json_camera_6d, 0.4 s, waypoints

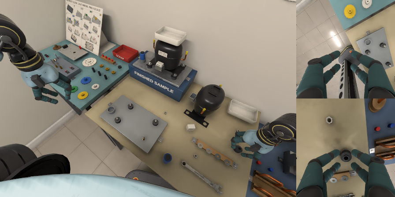R 405 214 522, -1 59 80, 66 61 -44, 26, tips 19 -21 131, 19 21 131, -19 21 131, -19 -21 131. L -320 -12 437, 0 60 80, 90 -34 26, 23, tips 19 20 131, 19 -20 131, -19 -20 131, -19 20 131. Base. Camera 1379, 0 -59 -80
{"right": {"position": [0.405, 0.214, 0.522], "rotation": [0.750, -0.528, 0.398, 0.662, 0.607, -0.440], "gripper": 0.026, "thumb": [0.019, -0.021, 0.131], "index": [0.019, 0.021, 0.131], "middle": [-0.019, 0.021, 0.131], "ring": [-0.019, -0.021, 0.131]}, "left": {"position": [-0.320, -0.012, 0.437], "rotation": [-0.430, -0.725, 0.538, 0.903, -0.344, 0.258], "gripper": 0.023, "thumb": [0.019, 0.020, 0.131], "index": [0.019, -0.020, 0.131], "middle": [-0.019, -0.020, 0.131], "ring": [-0.019, 0.020, 0.131]}, "base": [0.000, 0.000, 0.000]}

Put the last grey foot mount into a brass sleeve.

{"right": {"position": [0.405, 0.222, 0.532], "rotation": [0.750, -0.529, 0.397, 0.662, 0.607, -0.440], "gripper": 0.026, "thumb": [0.019, -0.021, 0.131], "index": [0.019, 0.021, 0.131], "middle": [-0.019, 0.021, 0.131], "ring": [-0.019, -0.021, 0.131]}, "left": {"position": [-0.320, -0.012, 0.437], "rotation": [-0.430, -0.725, 0.538, 0.903, -0.344, 0.258], "gripper": 0.023, "thumb": [0.019, 0.021, 0.131], "index": [0.019, -0.020, 0.131], "middle": [-0.019, -0.021, 0.131], "ring": [-0.019, 0.020, 0.131]}, "base": [0.000, 0.000, 0.000]}
